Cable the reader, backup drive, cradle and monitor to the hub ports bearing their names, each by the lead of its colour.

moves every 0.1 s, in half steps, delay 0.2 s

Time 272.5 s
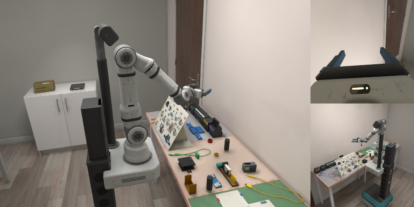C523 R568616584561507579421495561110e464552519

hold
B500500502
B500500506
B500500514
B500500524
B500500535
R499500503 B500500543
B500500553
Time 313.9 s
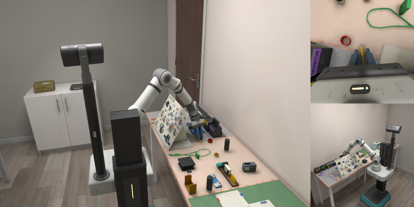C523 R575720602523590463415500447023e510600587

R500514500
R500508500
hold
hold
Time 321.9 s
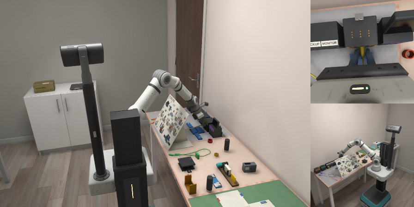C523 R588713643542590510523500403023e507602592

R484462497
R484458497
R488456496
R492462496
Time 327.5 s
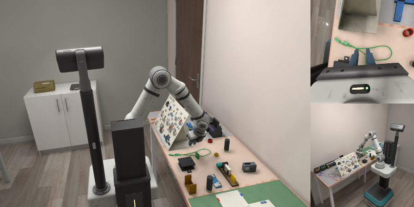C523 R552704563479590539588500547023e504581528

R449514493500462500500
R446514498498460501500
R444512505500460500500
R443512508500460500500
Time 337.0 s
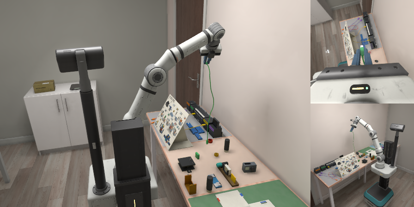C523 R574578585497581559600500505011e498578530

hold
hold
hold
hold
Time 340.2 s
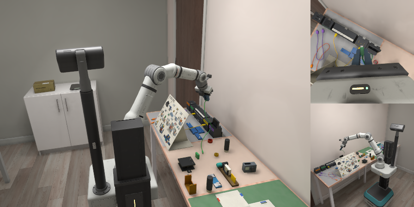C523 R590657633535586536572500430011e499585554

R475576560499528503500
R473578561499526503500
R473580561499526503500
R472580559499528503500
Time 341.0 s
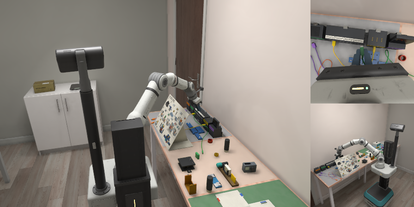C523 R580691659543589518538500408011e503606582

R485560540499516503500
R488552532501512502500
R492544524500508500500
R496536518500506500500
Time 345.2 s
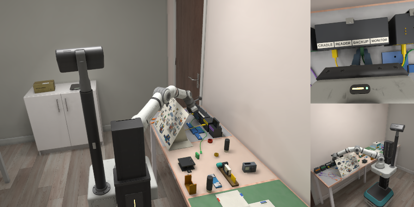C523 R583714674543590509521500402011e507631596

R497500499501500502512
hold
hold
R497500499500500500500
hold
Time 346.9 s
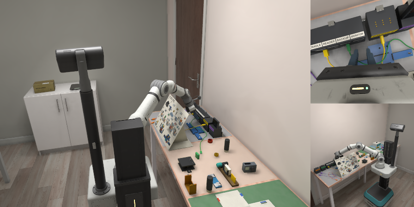C523 R579706657545589500500500400026e504614588

R506494394497534499500
R508494393497534499500
R509494395500534500500
R508494393500534500500
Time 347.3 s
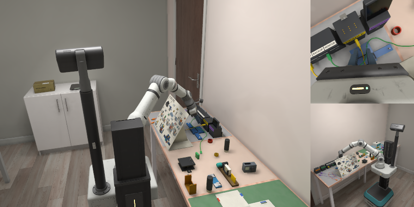C523 R580705635544589490477500403026e504605579

R508494393497534499500
R508496393497536499500
R506496394497536499500
R506494394499534498500
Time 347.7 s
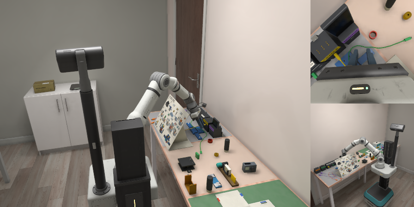C523 R582704614541589479454500411026e505599571

R507494395499534498500
R506494394498534501500
R506494394498534501500
R504494394498534501500
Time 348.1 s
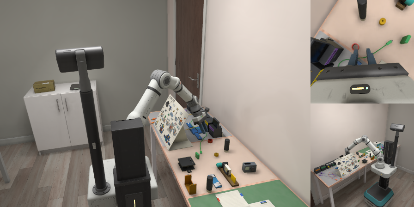C523 R583703595537588471436501423026e506595565

R505494396497534499500
R505496396497534499500
R505496396497534499500
R505494396499536498500
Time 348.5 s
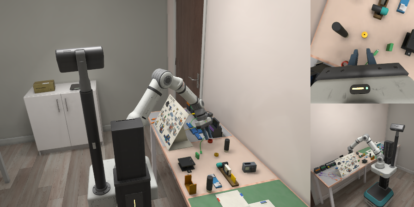C523 R584702571527588461418500442026e508591554

R505494396500536500500
R505494396498534501500
R504494394498534501500
R505496396497534499500
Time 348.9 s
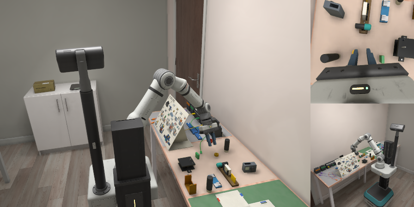C523 R585701552519588456408500462026e510589548

R505494396497534499500
R504494399498534501500
R504494401498532501500
R505496407498530501500
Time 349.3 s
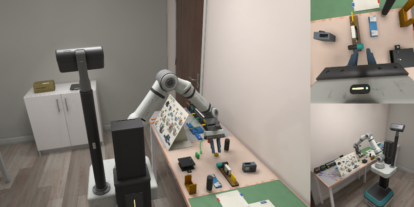C523 R585700528506587452401500488026e514588536

R504496416497528499500
R503496433497522499500
R502496453498516501500
R502498476
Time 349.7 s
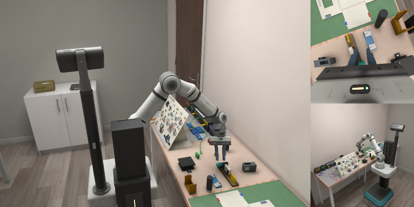C523 R586699511497587450400500507026e517589529

R501500491500504500500
hold
hold
B502500500
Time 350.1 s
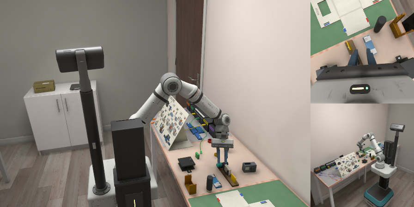C523 R586699507494587451401500511026e518590527

B508500500
B518500500
B528500500
B536500501
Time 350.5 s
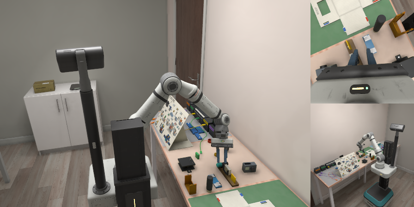C523 R586699509494587451401500511026e517590529

B544500501
B551500501
B556500501
B559500502
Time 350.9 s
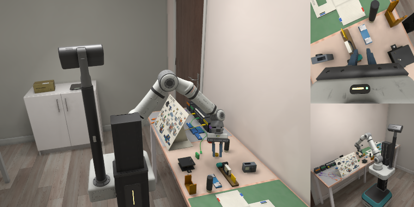C523 R582699527494587451401500511026e513590547

B561500502
B560500502
B558500503
B555501503
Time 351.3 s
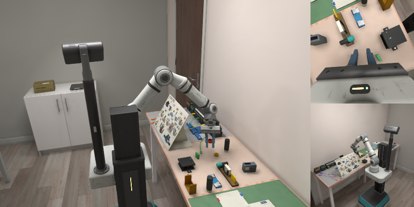C523 R577699551494587450401500511026e508590571

B550501503
B543501503
B535501502
B526501501
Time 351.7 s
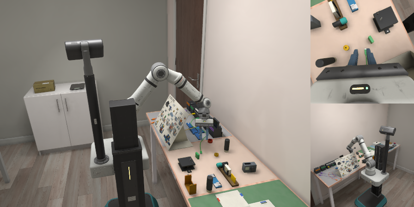C523 R572699572495587450401500511026e504590591

B516501500
hold
hold
hold
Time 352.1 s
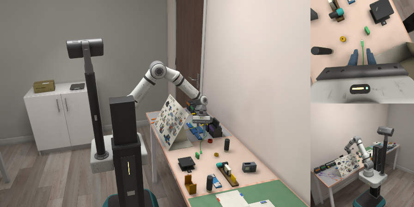C523 R570699579495587450401500510026e502590599

hold
R499508496 B500500500
R498516490
R498530482
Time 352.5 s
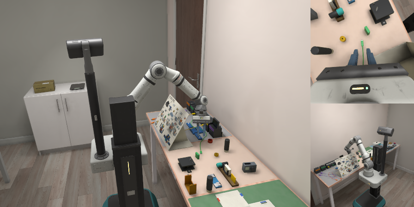C523 R570699579495587450401500510026e502590598

R497540475
R497548469
R497544469
R497534475
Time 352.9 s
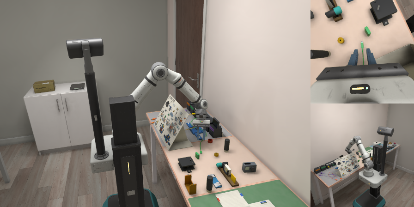C523 R570706575495587450401500510026e504592597

R498520482
R498510490
hold
hold
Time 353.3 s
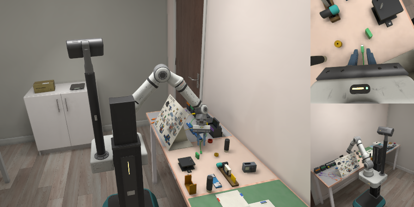C523 R570712570495587451401500511026e508595595

hold
R500504500
R499512496
R499526492
R500534489
R501538491
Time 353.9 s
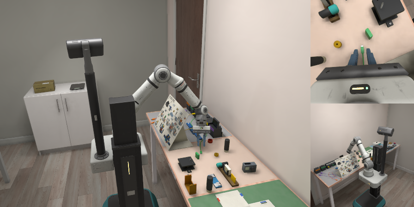C523 R569713570495587450401500510026e509595595

R499534492500498500500
R499528496
R499520498
R500514500
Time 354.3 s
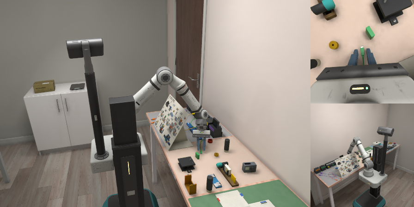C523 R569721568495587450400500510026e513599594

R500508500
R500506500
hold
R500506500500500500474
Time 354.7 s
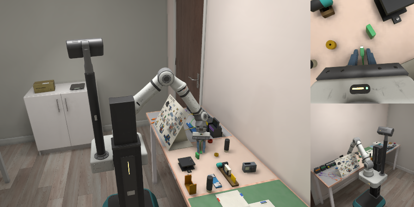C523 R569723568495587450400500510026e514600594

hold
hold
hold
hold
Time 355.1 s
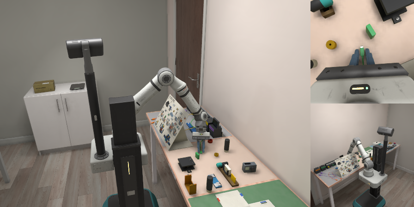C523 R569723568496587450400500510012e514600594

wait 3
R500500500
R499494503
R500478513501494502500
R501460525500488500500
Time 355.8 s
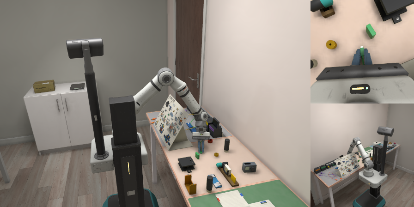C523 R569723568495587450400500510011e514600594

R502446540500484500500
R502440548500480500500
R506436553500476500500
R509432554500474500500
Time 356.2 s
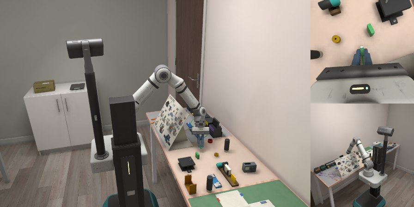C523 R570713575501587450400500499011e507594598

R512428555500472500500
R516426556500472500500
R520424555500472500500
R523424553500472500500
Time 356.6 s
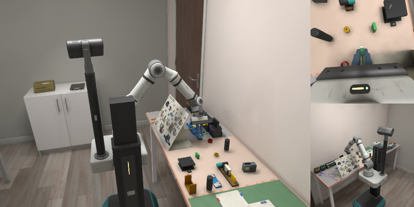C523 R572701585509587451402500482011e500588601

R520430555501472502500
R519440559500470500500
R515452565500470500500
R511464571500472500500
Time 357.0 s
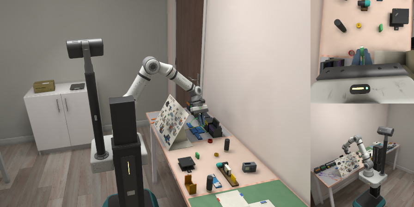C523 R576686596518587453407500463011e492583603

R506476575502472499500
R501488580502472499500
R498500588500470500500
R494508594500470500500
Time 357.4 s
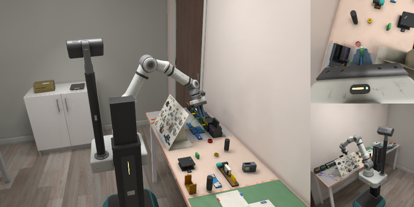C523 R578679610528587458417500445011e487581606

R492514594500470500500
R490516595501472502500
R490516597501472502500
R490516597502472499500
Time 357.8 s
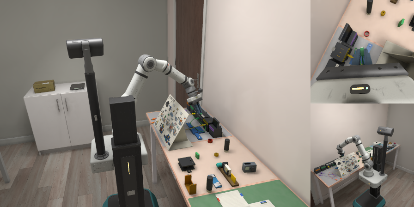C523 R577681629536586464430500429011e485582612

R490518595502470499500
R489518593502470499500
R487520594500470500500
R485522593500472500500
